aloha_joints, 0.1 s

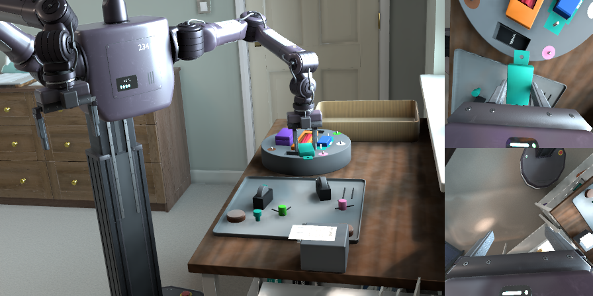R joints -9 134 22 118 -72 41 138, 398 -315 399, 0 0 -100, 0 100 0, 110. L joints 84 103 -104 109 -70 -5 58, 296 502 126, 1 0 -100, 61 79 0, 49. Torso joints 757. Base. Camera 1628 -737 778, -78 53 -33, 58 81 -9
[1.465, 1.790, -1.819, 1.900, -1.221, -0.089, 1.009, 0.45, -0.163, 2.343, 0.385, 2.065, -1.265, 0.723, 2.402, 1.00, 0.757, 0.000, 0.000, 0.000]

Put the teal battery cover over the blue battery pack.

[1.477, 1.858, -1.829, 1.807, -1.223, -0.058, 0.768, 0.36, -0.164, 2.343, 0.386, 2.064, -1.264, 0.722, 2.402, 1.00, 0.757, 0.000, 0.000, 0.000]
